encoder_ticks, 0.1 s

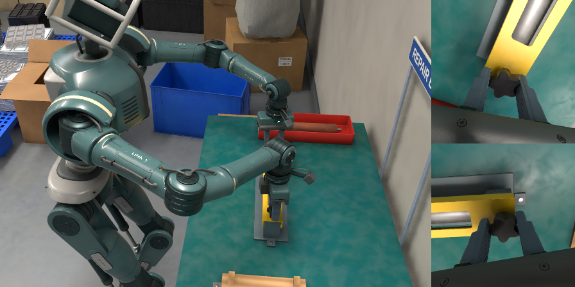R joints 82 31 -91 79 -96 84 39, 536 -161 903, 0 0 -100, 16 -99 0, 33. L joints 76 30 -82 78 -102 88 -31, 538 159 901, 0 0 -100, -98 -20 0, 33. Torso joints 410. Base. Camera 450 -1125 1827, -7 81 -59, 100 8 0
2978,2401,1018,2948,957,3001,2495,33,2917,2392,1111,2941,893,3051,1695,33,410,0,0,2048

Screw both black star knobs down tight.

2972,2400,1027,2950,948,3014,2804,0,2927,2392,1095,2944,900,3041,1397,0,410,0,0,2048
